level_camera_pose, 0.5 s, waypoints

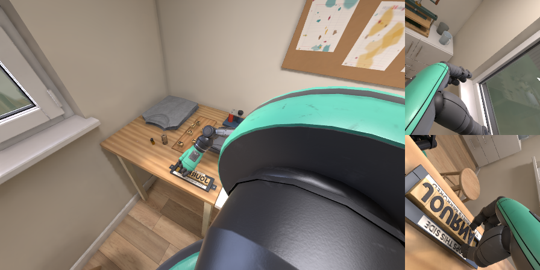R -58 577 374, -36 92 19, -47 0 -88, 15, tips 15 26 124, 15 67 125, 6 45 63, -10 42 56, -22 42 51. L -533 -18 -235, -89 24 38, 36 -14 92, 96, tips 15 12 123, 21 -106 124, 4 -106 125, -13 -107 122, -28 -104 102. Base. Head -52 42. Camera 607, 2 68 73, 100 -3 0
R486644343464592519453500412015t500500500i500500500m500500500r500500500l500500500 L367495191411524538536486592096t500500500i500500500m500500500r500500500l500500500 B500500500 E500500

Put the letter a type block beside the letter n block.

R486644343464592518455500411024t500493500i501508500m500499504r500499504l500499503
